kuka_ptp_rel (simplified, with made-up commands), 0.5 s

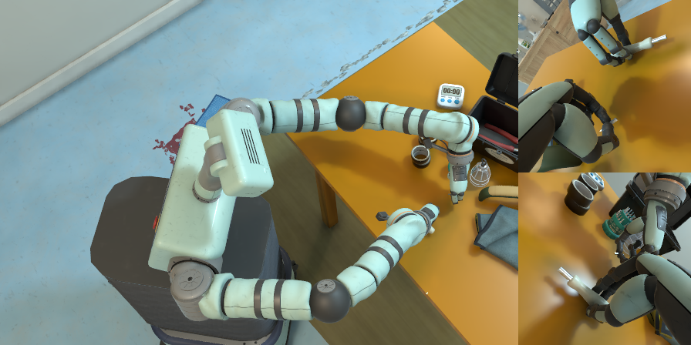R joints 121 30 -103 74 -90 35 -173, 636 93 761, 1 3 -100, 57 82 3, 12, tips 12 24 105, 20 47 106, 6 49 106. L joints 82 39 -24 51 114 -103 -29, 702 186 754, 0 0 -100, -21 98 0, 0, tips 15 -32 90, 16 -43 92, 5 -38 53. Torso joints 80. Camera 590 -672 2479, -21 44 -87, 97 18 -14

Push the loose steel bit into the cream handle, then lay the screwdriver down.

R: PTP_REL {A1 7.62, A2 0.28, A3 -4.70, A4 6.24, A5 -12.46, A6 2.48, A7 27.65}
R: GRIP(0.0)
R: SET_thumb({thumb_x 1.1, thumb_y 6.1, thumb_z -2.0})
R: SET_index({index_x -0.3, index_y -2.8, index_z -1.9})
R: SET_middle({middle_x -0.8, middle_y -4.1, middle_z -1.6})
L: PTP_REL {A1 -0.34, A2 4.37, A3 -0.03, A4 10.35, A5 2.47, A6 -1.93, A7 8.81}
L: SET_thumb({thumb_x 0.3, thumb_y -4.0, thumb_z -1.1})
L: SET_index({index_x 0.6, index_y 3.7, index_z -2.3})
L: SET_middle({middle_x 0.0, middle_y 0.0, middle_z -0.9})
